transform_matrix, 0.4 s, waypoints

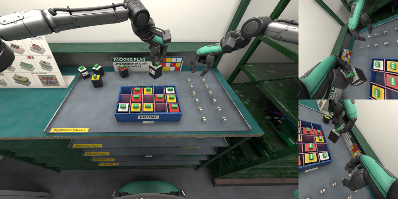R 556 -230 161, -1 0 -100, 76 65 0, 25, tips 15 26 125, 24 67 126, 6 66 126, -10 40 66, -21 40 59. L 581 -38 195, 12 10 -99, -68 74 -1, 9, tips 15 -34 124, 25 -57 126, 6 -58 125, -10 -43 56, -22 -41 51. Base. Head -1 43. Camera 125 -1 460, 66 -1 -75, -1 -100 0
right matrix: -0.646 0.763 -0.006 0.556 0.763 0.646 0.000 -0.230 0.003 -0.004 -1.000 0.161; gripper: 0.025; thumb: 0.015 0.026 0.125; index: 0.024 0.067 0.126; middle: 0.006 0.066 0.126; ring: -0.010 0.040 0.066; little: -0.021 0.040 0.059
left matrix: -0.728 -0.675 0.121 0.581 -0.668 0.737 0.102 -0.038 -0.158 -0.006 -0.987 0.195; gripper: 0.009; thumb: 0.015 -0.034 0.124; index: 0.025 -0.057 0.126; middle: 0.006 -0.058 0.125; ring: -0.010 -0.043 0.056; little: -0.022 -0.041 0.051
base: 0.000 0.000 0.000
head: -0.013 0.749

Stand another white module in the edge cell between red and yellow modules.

right matrix: -0.646 0.763 -0.005 0.556 0.763 0.646 -0.001 -0.231 0.003 -0.004 -1.000 0.162; middle: 0.006 0.067 0.126; little: -0.021 0.040 0.060
left matrix: -0.280 -0.958 0.056 0.481 -0.948 0.285 0.144 -0.049 -0.154 -0.013 -0.988 0.196; gripper: 0.000; thumb: 0.018 -0.057 0.116; index: 0.022 -0.045 0.121; middle: 0.006 -0.048 0.121; little: -0.021 -0.041 0.051
